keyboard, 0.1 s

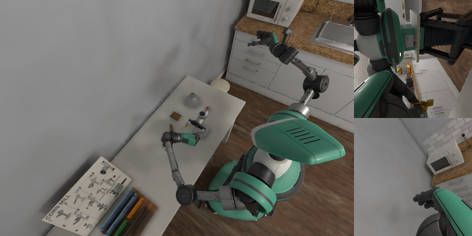R 361 632 850, -79 27 55, 58 2 82, 96, tips 15 -12 123, 21 106 124, 4 106 125, -13 107 122, -28 104 102. L 36 1040 468, 58 56 59, -77 15 61, 0, tips 17 -38 124, 17 -52 126, 6 -45 63, -10 -43 56, -22 -41 51. Base. Camera 1257, -8 86 51, 100 9 0

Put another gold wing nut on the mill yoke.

L> d1 r1 w3 i1 e1 j1
